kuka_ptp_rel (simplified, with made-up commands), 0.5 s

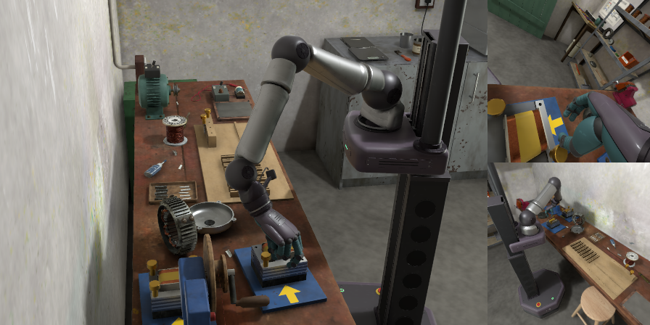R joints -30 65 29 72 11 58 -113, 339 455 111, 0 0 -100, -88 48 0, 29, tips 15 27 124, 24 71 125, 6 71 125, -10 40 66, -21 39 59. Torso joints 734. Base. Camera 388 1650 994, 4 -89 -46, -100 -5 2

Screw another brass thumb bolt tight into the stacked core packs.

PTP_REL {A1 0.50, A2 2.29, A3 -0.42, A4 -5.62, A5 -0.88, A6 3.97, A7 -0.49}
GRIP(34.7)
SET_thumb({thumb_x -0.3, thumb_y -6.8, thumb_z 0.4})
